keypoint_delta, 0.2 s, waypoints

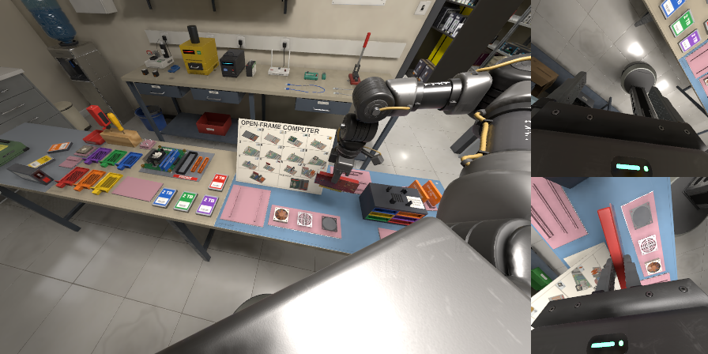R 251 488 409, 1 100 1, -35 1 -94, 17. L -550 260 157, 0 100 0, 92 0 39, 110. Base. Camera 699, 0 77 64, 100 0 0

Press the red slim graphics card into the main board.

R447503496493501482503500515 L499500500501501500501501500 B500500500
